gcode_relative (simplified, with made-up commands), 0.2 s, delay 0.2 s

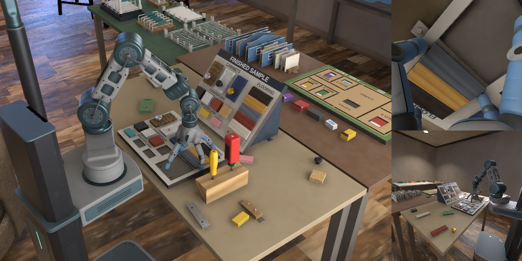R 404 -71 36, 0 0 -100, 15 99 0, 123, tips 0 -71 157, 111 0 149, 0 70 157, -111 0 148. Base. Camera -508 -1091 1137, 55 60 -58, 73 -69 -1

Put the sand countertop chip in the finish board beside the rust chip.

G91 G1 X-0.1 Y0.3 Z8.8 A0.0 B0.0 C0.0 S122.3
